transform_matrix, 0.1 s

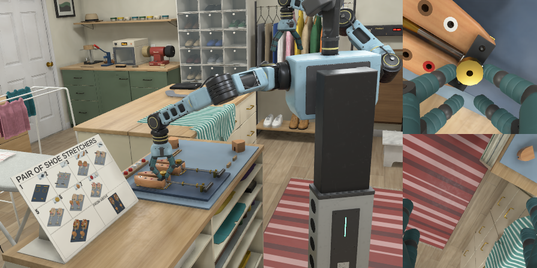R 467 62 1375, 0 0 -100, 0 100 0, 112, tips 19 -66 131, 19 66 131, -19 66 131, -19 -66 131. L 21 681 964, 0 0 -100, 6 -100 0, 22, tips 19 19 131, 19 -20 131, -19 -14 130, -19 12 129. Base. Camera -1479 617 1605, 95 -6 -31, -8 -100 -5
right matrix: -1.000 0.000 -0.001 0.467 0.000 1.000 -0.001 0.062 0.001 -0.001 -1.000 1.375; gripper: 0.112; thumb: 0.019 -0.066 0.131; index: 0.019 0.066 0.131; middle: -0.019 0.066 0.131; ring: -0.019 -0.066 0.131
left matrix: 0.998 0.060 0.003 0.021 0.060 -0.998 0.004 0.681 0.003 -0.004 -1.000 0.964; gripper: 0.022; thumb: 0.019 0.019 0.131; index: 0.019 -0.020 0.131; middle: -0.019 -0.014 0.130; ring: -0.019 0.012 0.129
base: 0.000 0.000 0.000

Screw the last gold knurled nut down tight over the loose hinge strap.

right matrix: -1.000 0.000 0.000 0.468 0.000 1.000 -0.001 0.062 0.000 -0.001 -1.000 1.375
left matrix: 0.909 -0.416 -0.002 0.022 -0.416 -0.909 0.003 0.691 -0.004 -0.002 -1.000 0.964; gripper: 0.007; thumb: 0.019 0.012 0.129; index: 0.019 -0.011 0.128; middle: -0.019 -0.011 0.128; ring: -0.019 0.009 0.128
